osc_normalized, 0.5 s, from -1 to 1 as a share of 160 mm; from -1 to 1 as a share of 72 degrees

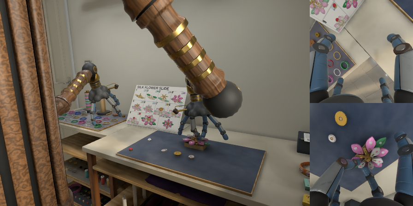R 647 -233 77, 1 -13 -99, 99 -12 3, 14, tips 0 -17 179, 126 0 171, -1 17 178, -126 0 171. L 582 354 144, 34 0 -94, 0 -100 0, 195, tips 0 110 179, 110 0 179, 0 -110 179, -110 0 179. Base. Camera -298 -603 470, 81 55 -21, 55 -83 -4

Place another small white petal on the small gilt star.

[0.000, -0.001, -0.003, 0.000, 0.000, 0.000, 1.00, 0.000, 0.000, 0.000, 0.000, 0.000, 0.000, 0.000, 0.000, 0.000, 0.000, 0.000, 0.000, 0.000, 0.000, 0.000, 0.000, 0.000, 0.000, -1.00, 0.000, 0.000, 0.000, 0.000, 0.000, 0.000, 0.000, 0.000, 0.000, 0.000, 0.000, 0.000, 0.000, 0.000, 0.000]
